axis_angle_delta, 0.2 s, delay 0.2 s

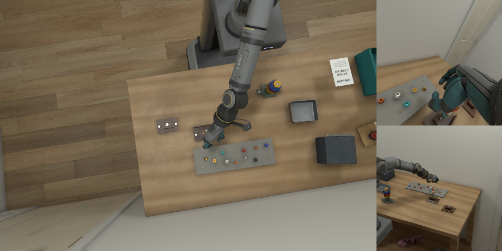R 568 -221 126, 38 13 -92, 39 -92 3, 12, tips 14 22 90, 14 57 91, 5 37 62. Base. Camera 579 -324 1011, -11 2 -99, 16 99 0

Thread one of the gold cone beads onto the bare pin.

position: 4.9 0.7 -7.8; rotation: 0.22 -0.23 -0.95 10.8; gripper: 1.2; thumb: 0.0 0.0 0.0; index: 0.0 -0.1 0.0; middle: 0.0 0.0 0.1
base: 0.0 0.0 0.0
